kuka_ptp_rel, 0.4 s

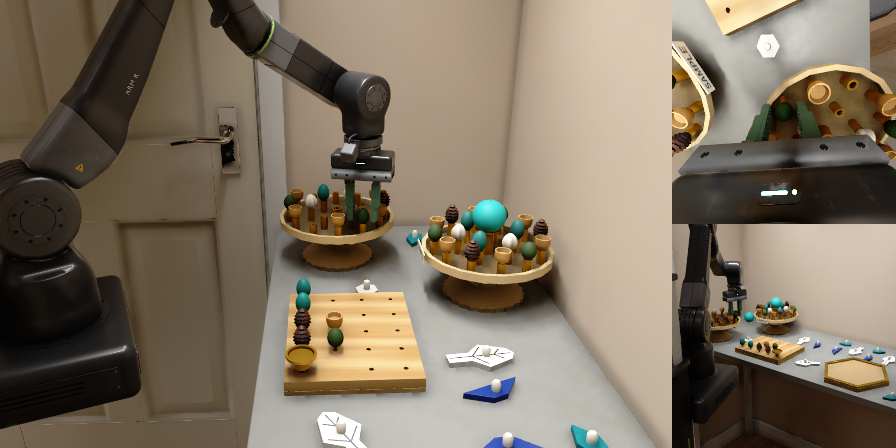R joints -14 46 77 0 57 -40, 611 65 127, 0 0 -100, -81 59 0, 34. Torso joints 469. Base. Camera 149 -915 559, 35 85 -39, 92 -39 -1

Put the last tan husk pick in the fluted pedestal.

PTP_REL {A1 1.85, A2 -3.32, A3 2.36, A4 0.50, A5 0.59, A6 -2.11}
